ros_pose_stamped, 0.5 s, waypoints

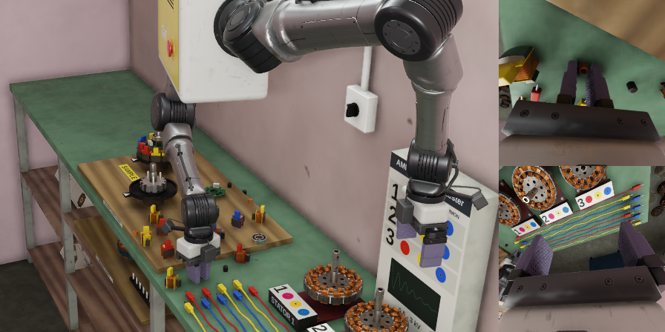R 301 -447 1135, 0 0 -100, 0 -100 0, 94. L -14 30 815, 0 0 -100, 89 45 0, 16. Base. Camera -350 -1648 1893, 24 88 -42, 97 -24 4
right_pose: {position: {x: 0.3013, y: -0.4467, z: 1.1346}, orientation: {x: -1.000, y: 0.000, z: 0.000, w: 0.000}}
right_gripper: {position: 0.0940}
left_pose: {position: {x: -0.0139, y: 0.0305, z: 0.8152}, orientation: {x: -0.524, y: -0.851, z: -0.001, w: 0.001}}
left_gripper: {position: 0.0164}
base: {forward: 0.0000, left: 0.0000, turn_left: 0.000}

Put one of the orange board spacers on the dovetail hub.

left_pose: {position: {x: -0.0138, y: 0.0304, z: 0.8243}, orientation: {x: -0.525, y: -0.851, z: -0.001, w: 0.001}}
left_gripper: {position: 0.0000}
